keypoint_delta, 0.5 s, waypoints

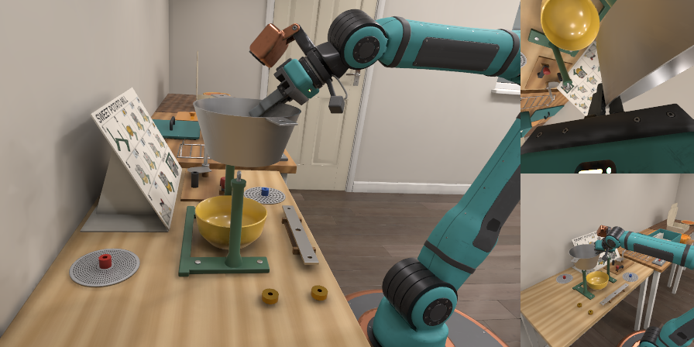R 6 132 711, -74 67 8, -36 -29 -89, 8. Camera 425, 3 34 94, 100 -8 0

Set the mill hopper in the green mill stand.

R497567557522497554515501574
